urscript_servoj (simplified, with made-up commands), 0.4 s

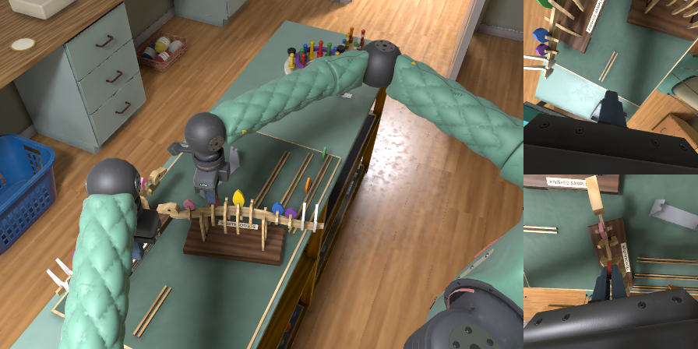R joints 95 5 -89 90 -86 92 46, 695 250 200, 0 0 -100, 63 -77 0, 5. L joints 100 78 -86 116 98 -102 -11, 630 487 273, 0 0 -100, -77 -64 0, 0. Torso joints 562. Camera 77 653 1069, 50 -46 -73, -67 -74 0
right: servoj([1.6523, 0.0832, -1.5447, 1.5769, -1.5014, 1.5993, 0.8101])
right: rq_move(243)
left: servoj([1.7490, 1.3536, -1.4943, 2.0284, 1.7071, -1.7759, -0.1926])
left: rq_move(255)
set_torso([0.562])

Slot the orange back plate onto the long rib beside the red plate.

right: servoj([1.6535, 0.0857, -1.5430, 1.5813, -1.4983, 1.6005, 0.8120])
right: rq_move(208)
left: servoj([1.7494, 1.3542, -1.4940, 2.0299, 1.7071, -1.7761, -0.1916])
